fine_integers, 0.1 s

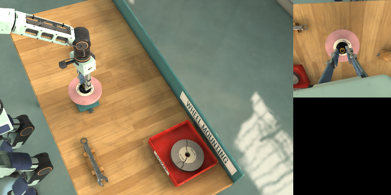R 440 -129 151, 1 -1 -100, -16 99 -1, 28. Camera 108 -882 1324, 38 40 -83, 84 -53 13
43989,-12882,15124,-2509,31208,-127,2829

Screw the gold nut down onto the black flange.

43990,-12878,15124,-8677,30068,-91,2827
